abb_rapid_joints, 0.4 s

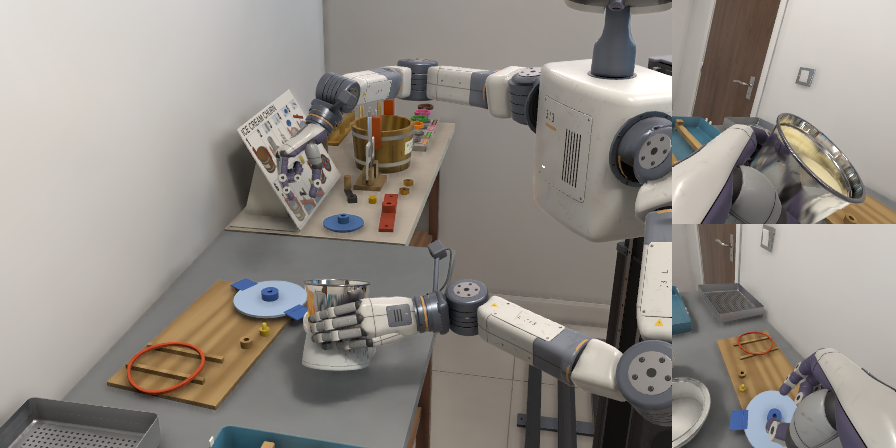R joints 80 69 -75 112 -103 53 -132, 563 -234 251, 2 38 -93, 99 9 6, 17, tips 15 24 124, 15 69 125, 6 43 74, -10 40 66, -22 39 60. L joints 31 41 -64 115 -36 -52 139, 579 78 138, 65 -63 -43, -76 -52 -38, 87, tips 19 8 124, 19 -95 125, 3 -93 126, -13 -97 122, -28 -94 108. Torso joints 701. Base. Camera 843 1175 799, -22 -89 -40, -97 25 -3
T_ROB_R: MoveAbsJ [80.2,68.6,-75.0,112.4,-102.8,52.9,-131.8], vmax, fine, tool0;
T_ROB_R: g_MoveTo 17.2;
T_ROB_R: Set_thumb [14.9,24.2,124.1];
T_ROB_R: Set_index [15.1,69.4,125.1];
T_ROB_R: Set_middle [5.9,43.3,73.8];
T_ROB_R: Set_ring [-9.7,40.1,66.1];
T_ROB_R: Set_little [-21.7,38.7,59.7];
T_ROB_L: MoveAbsJ [31.1,41.1,-64.0,115.1,-35.9,-52.4,139.1], vmax, fine, tool0;
T_ROB_L: g_MoveTo 87.0;
T_ROB_L: Set_thumb [18.8,8.2,123.7];
T_ROB_L: Set_index [18.9,-94.8,124.6];
T_ROB_L: Set_middle [3.1,-92.7,125.6];
T_ROB_L: Set_ring [-13.1,-96.9,122.0];
T_ROB_L: Set_little [-28.1,-93.9,107.5];
Set_torso [701.5];
Set_base [0.0,0.0,0.0];

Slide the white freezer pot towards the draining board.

T_ROB_R: MoveAbsJ [80.3,68.7,-75.0,112.6,-102.8,53.0,-131.7], vmax, fine, tool0;
T_ROB_R: g_MoveTo 16.6;
T_ROB_R: Set_thumb [14.8,24.8,124.1];
T_ROB_R: Set_index [14.9,68.9,125.1];
T_ROB_R: Set_middle [5.8,43.6,74.0];
T_ROB_R: Set_ring [-10.4,40.1,66.3];
T_ROB_R: Set_little [-21.5,38.7,59.7];
T_ROB_L: MoveAbsJ [31.1,41.2,-64.0,115.5,-35.7,-52.7,138.8], vmax, fine, tool0;
T_ROB_L: g_MoveTo 72.1;
T_ROB_L: Set_thumb [16.8,-44.0,123.2];
T_ROB_L: Set_index [20.0,-65.7,123.6];
T_ROB_L: Set_middle [3.9,-75.3,123.5];
T_ROB_L: Set_ring [-12.6,-91.4,122.5];
T_ROB_L: Set_little [-27.2,-89.9,108.5];
